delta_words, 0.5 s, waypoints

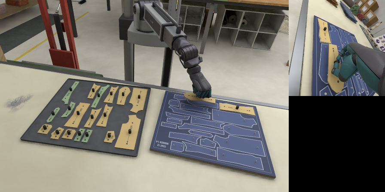R 300 630 791, -2 100 1, 64 2 -77, 0, tips 18 36 104, 19 58 104, 7 32 73, -8 29 66, -17 31 58. Base. Camera 685, 2 62 78, 100 -4 0

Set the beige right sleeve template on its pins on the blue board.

R right 25 down 21 away 6 ccw 5 tipright 1 open 1t500500499i500497498m500501503r499501501l500500504
